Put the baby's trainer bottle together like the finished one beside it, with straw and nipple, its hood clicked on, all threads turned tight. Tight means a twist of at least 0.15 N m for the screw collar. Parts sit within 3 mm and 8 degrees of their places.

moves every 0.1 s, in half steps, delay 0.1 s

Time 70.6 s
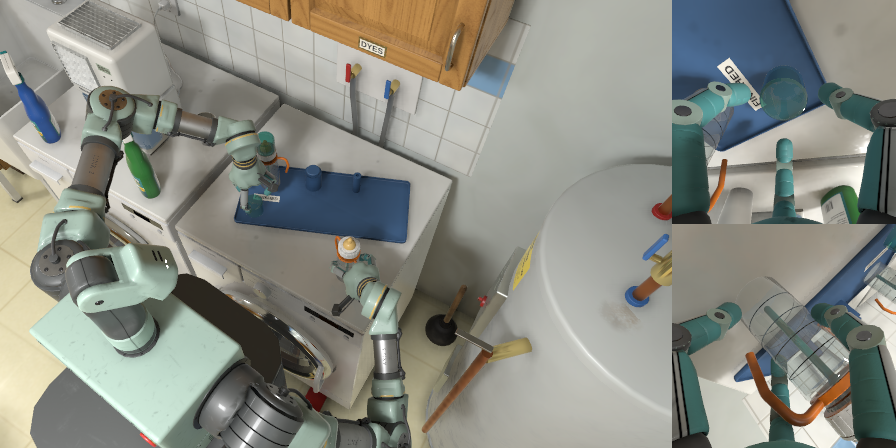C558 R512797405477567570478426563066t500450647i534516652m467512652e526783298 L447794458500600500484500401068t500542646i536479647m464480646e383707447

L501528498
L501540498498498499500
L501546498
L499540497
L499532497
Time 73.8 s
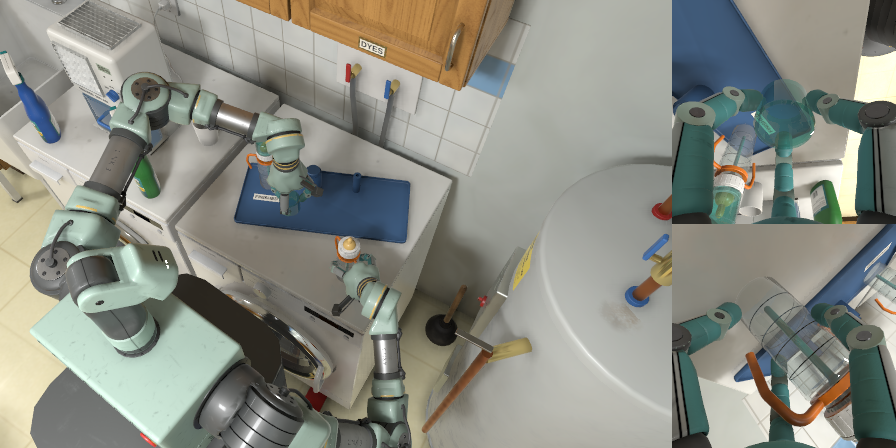C558 R512797405477567571478426563066t500450647i534516652m467512652e526783298 L479767434500600500485500401044t500530646i526485646m474485646e410692442

L606438414
L608442415
L609450413
L608458415
L595476423
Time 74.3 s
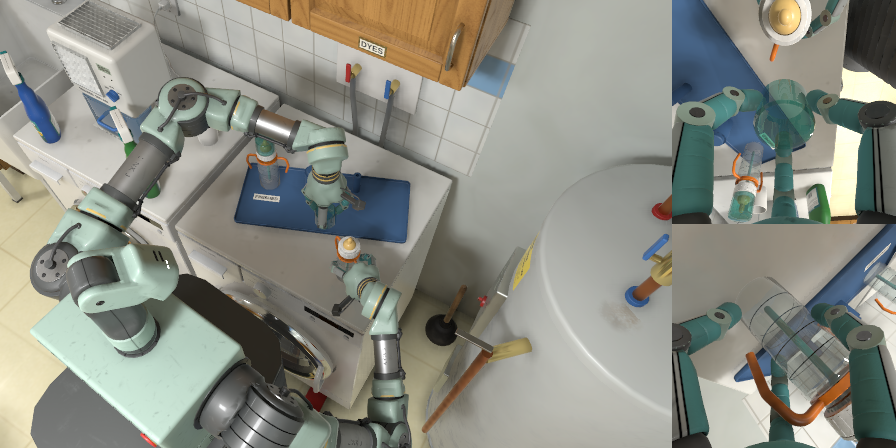C558 R512797405477567571478426563066t500450647i534516652m467512652e526783298 L501757417500600500485500401044t500530646i526485646m474485646e432686430

L573496439
L546510459i468517482m531521481
hold
hold
L499500497
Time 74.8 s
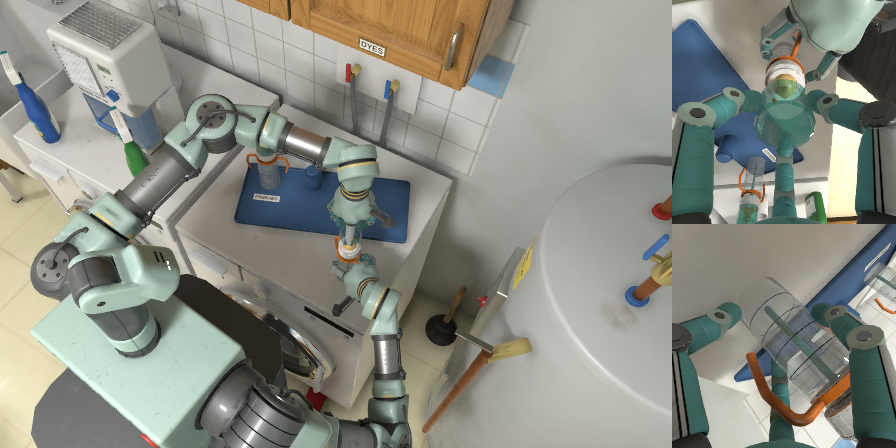C558 R512797405477567571478426563066t500450647i534516652m467512652e526783298 L511757409500600500485500401044t500530646i525485646m473485646e443687423

L498498499
hold
L498500499
L496510500
L494522499
L494534499
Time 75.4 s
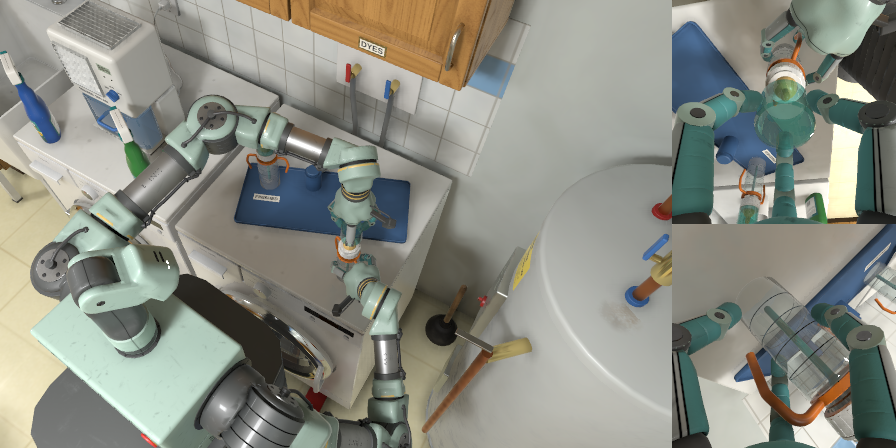C558 R512797405477567571478426563066t500450647i534516652m467513652e526783298 L512758409500600500485500401044t500530646i525485646m473485646e443688423

L496538500
L496538498i470518482
L496534498
L496530498
L497524501
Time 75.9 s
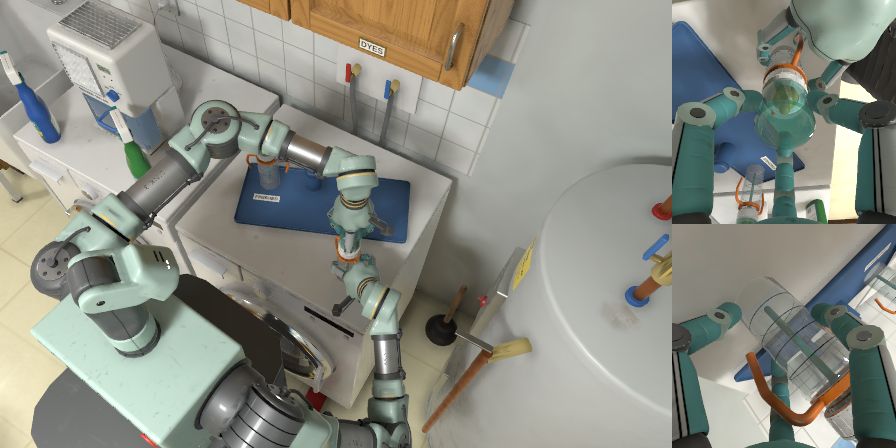C558 R512797405477567571478426563066t500450647i534516652m467513652e526783298 L511765409500600499485499401044t500530646i525485646m473485646e443692424

L497520501
L497518501
L496520498
L496526500
L497532501
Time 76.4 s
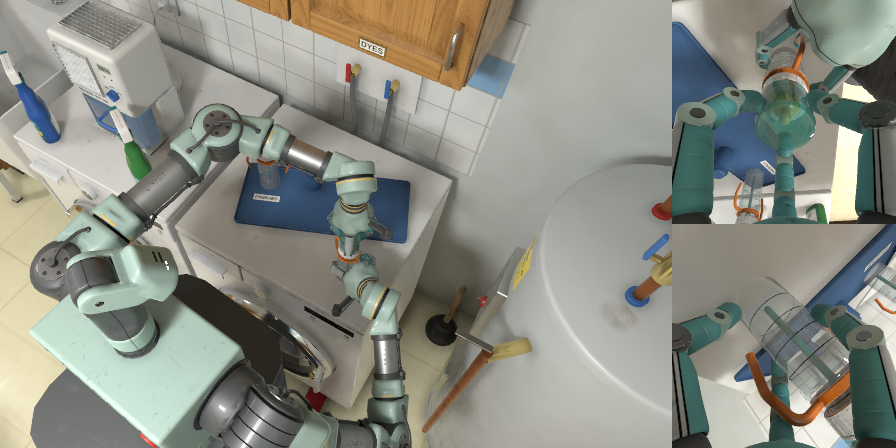C558 R512797405477567571478426563066t500450647i534516652m467513652e526783298 L511768409501600500485500401044t500530645i525485645m473485646e444695424

L497536501i469518481m533518481
L496536500
L496532500
L496522500
L496510500
L496502500e502508501
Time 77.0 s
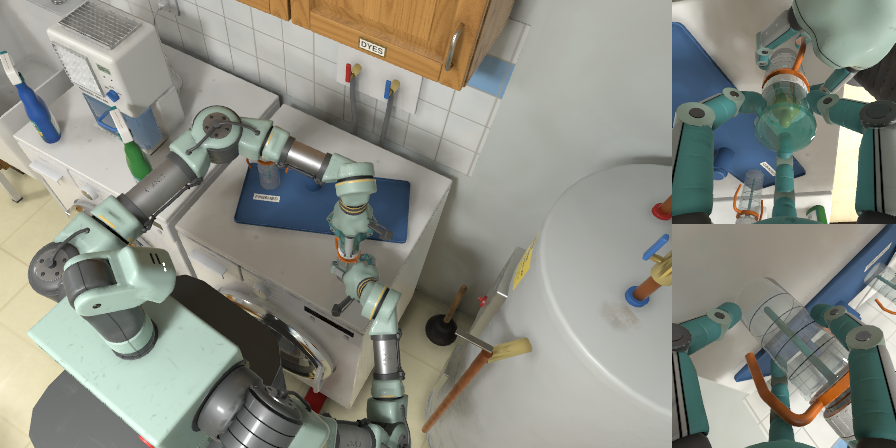C558 R512797405477567570478426563066t500450647i534516652m467513652e526783298 L511769409501600500486500401044t500530645i524485644m473485645e444695424

L496494500e499504502
L496490498
L496488498
L496488498
L496488498
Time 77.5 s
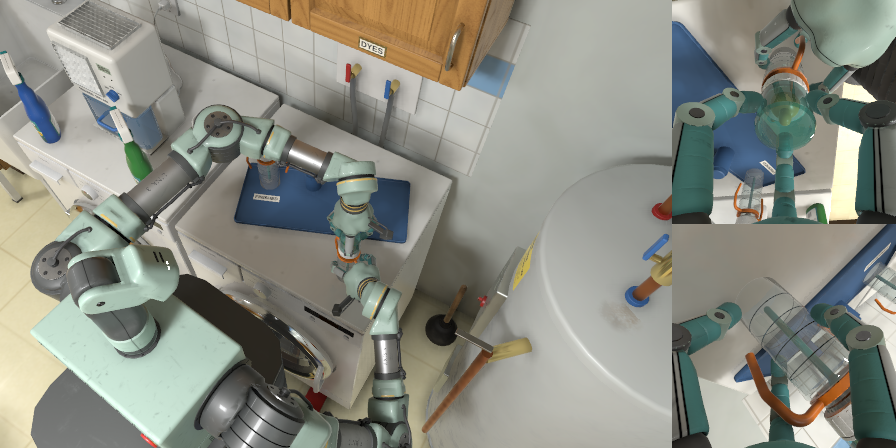C558 R512797405477567570478426563066t500450647i534516652m467513652e526783298 L511768409500600500485500401044t500530645i524485645m473485645e444695424

hold
hold
hold
hold
Ri489497498m511498498 L497496501t500486495i484510493m518510493
Ri499500500m501500500 L497498501t500500499i499500500m501500500
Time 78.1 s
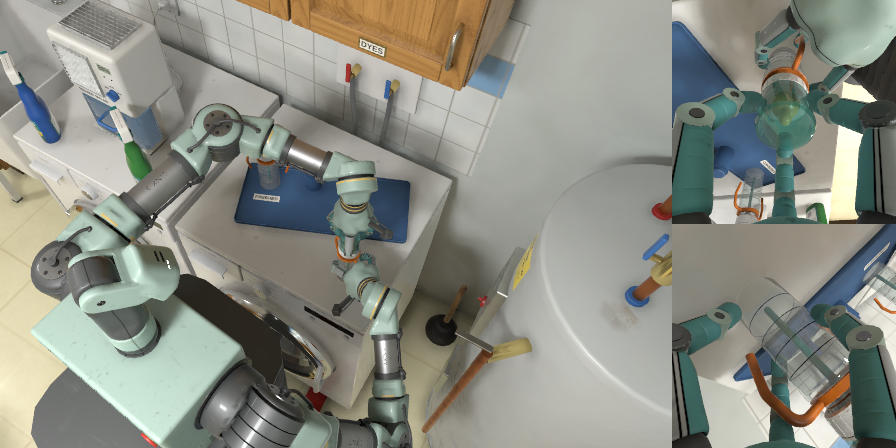C558 R513796405477567571478426563066t500450647i534516652m467513652e526783298 L511768409500600500485500401045t500531645i525485645m472485645e443695424

Rt500498500i501501500m499501500 L496500498t500501500i501499500m499499500
R497498501t500497500i502501499m498501499 L496500498t500502500i502499500m498499500
R497492501t500495500i503501499m497502499 Lt500503500i502499500m498499500
R498488499t500492500i505504497m495505497 L496498500t500508500i508496500m494496500
R501484489t500486500i511509495m488511496 L496484500i508496500m494496500
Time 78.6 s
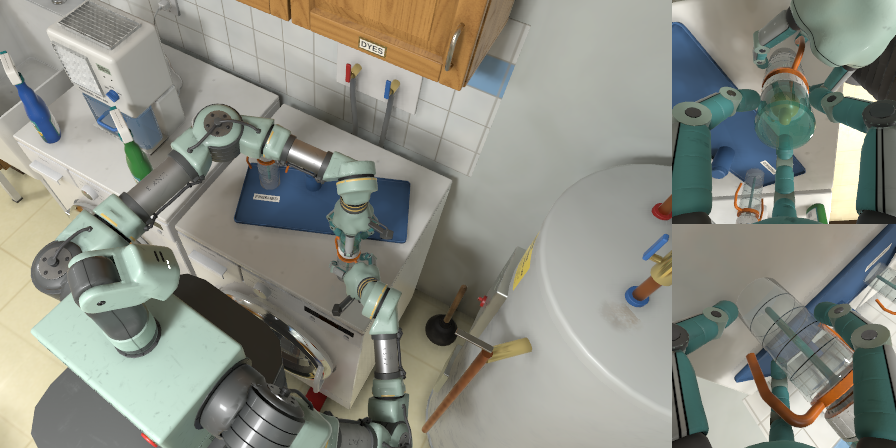C558 R512796405477567570478426564076t500445647i538518651m463515651e526783298 L511768409500600500485500401055t500536646i529482646m468482646e443695424

R504482480t500491500m490511496 L496462500t500505501i507497501
R507478470t500498499i505505497m494507497 L493434496504500493500m498498501
R509476462t500504500i500501499m500503499 L486414493506500485500t500501501
R513474450t500506500 L468412488511500474500t500501500
R516470440t500506500i498500500 L448424482513500466500
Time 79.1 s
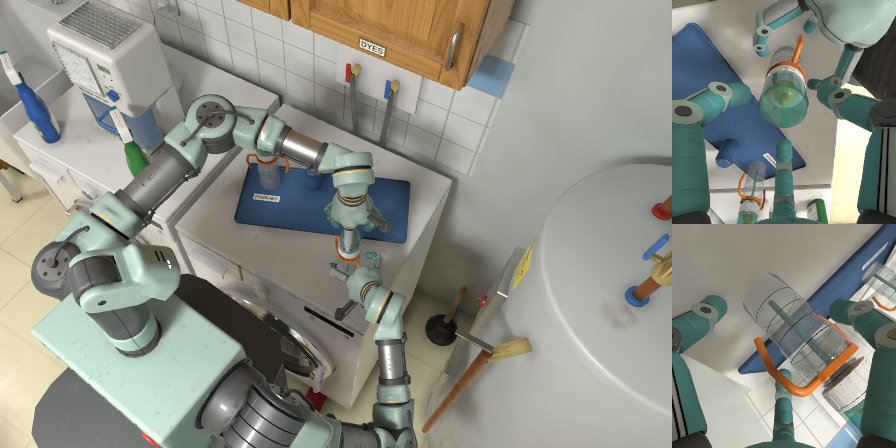C558 R514793400477567570478426564094t500439647i545526647m455526647e528782295 L511758408505600502485502401067t500541647i536479647m463479647e441689425

R519466429t500506500m501499500 L430448474516500461500
R523462422t500506500 L417472468517500459500
R523458422t500506500 L411492462517500459500
R522460428 L412506461515500463500e424510541
R516464443 L422510464511500467500
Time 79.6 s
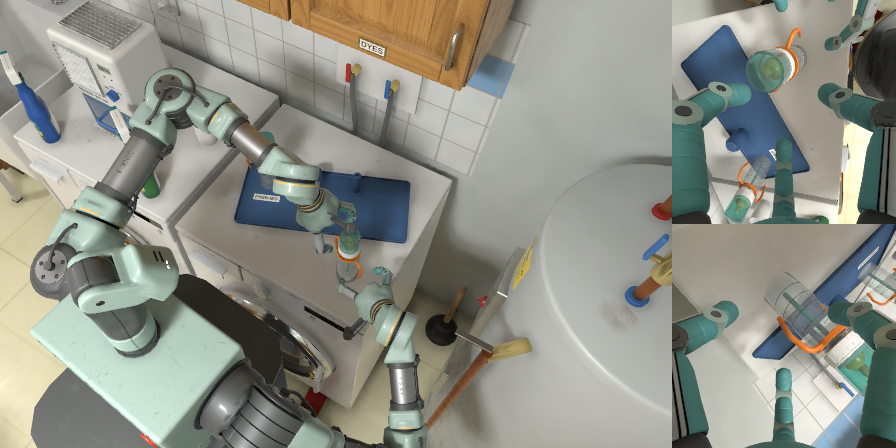C558 R519786386477567570478426564086t500448647i544526647m456525647e533778282 L498750403531594513488518402068t500542646i536479647m464479647e424682434

R511470458 L436510471509500475500
R504480475 L458506480
L476502490
hold
hold
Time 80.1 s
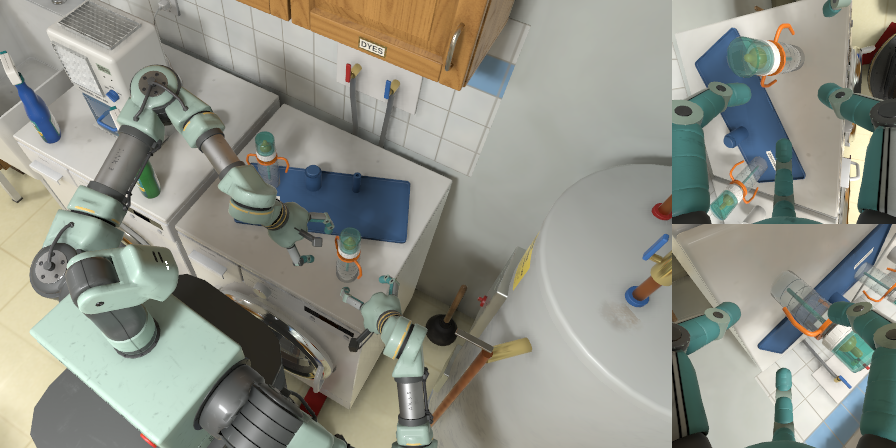C558 R521782379477567570478426564085t500450647i544526647m456525647e535774275 L488752399544588518491524403068t500542646i536479647m464479647e416684438

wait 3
L496498500
L493500501
hold
R496498500
L496498500
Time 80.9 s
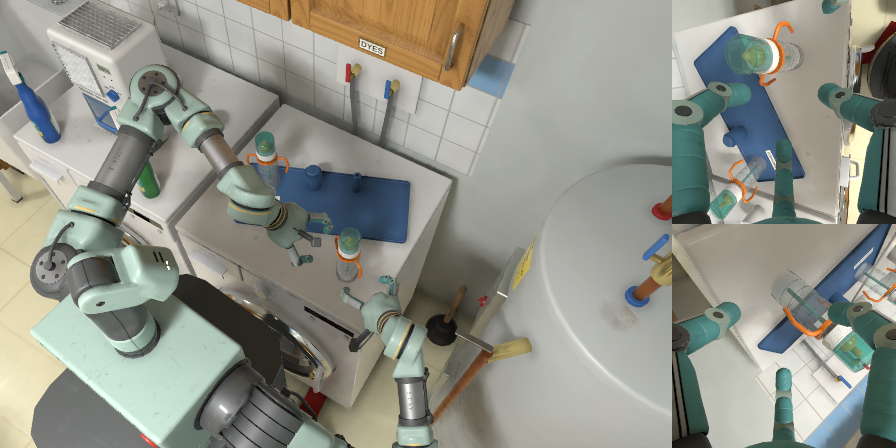C558 R521782379477567570478426564085t500450647i544526647m456525647e535774275 L488752399543588518491524403068t500542646i536479647m464479647e415684438

hold
hold
hold
hold
hold
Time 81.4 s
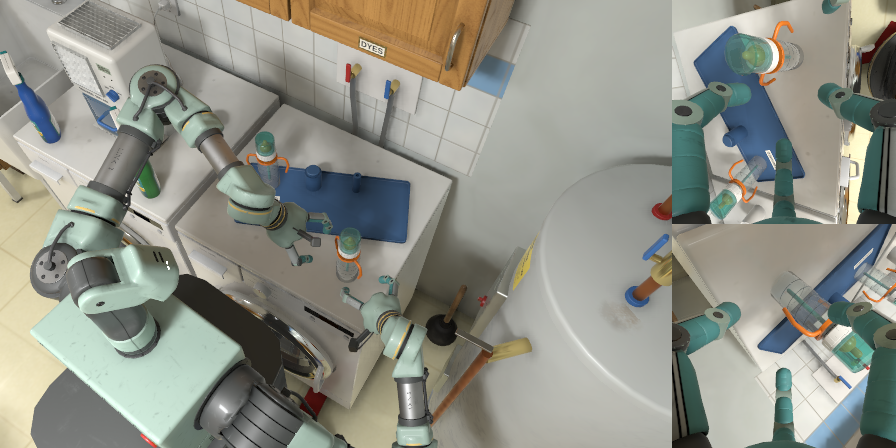C558 R521782379477567570478426564085t500450647i544526647m456525647e535774275 L488752399543588518491524403068t500542646i536479647m464479647e415684438

hold
hold
hold
hold
hold
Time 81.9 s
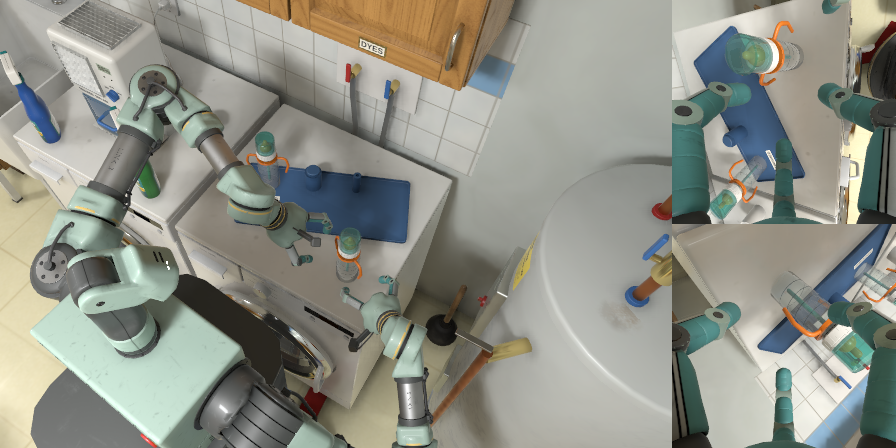C558 R521782379477567570478426564085t500450647i544526647m456525647e535774275 L488752399543588518491524403068t500542646i536479647m464479647e415684438

done
